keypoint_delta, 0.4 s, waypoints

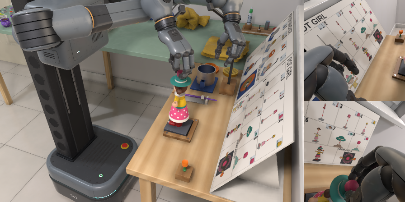R 78 438 734, 0 100 1, 52 0 -86, 17, tips 17 30 123, 25 64 124, 6 63 125, -13 42 57. L 250 489 897, -35 92 -17, -44 0 90, 30, tips 17 -14 124, 26 -78 125, 6 -44 75, -13 -41 66. Base. Camera 680, -2 60 80, 100 3 0

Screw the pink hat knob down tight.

R502499502515501506480500487t500499500i500501500m500501500r500499500 L500501500499500504503500496t500500500i500500500m500500500r500500500 B500500500
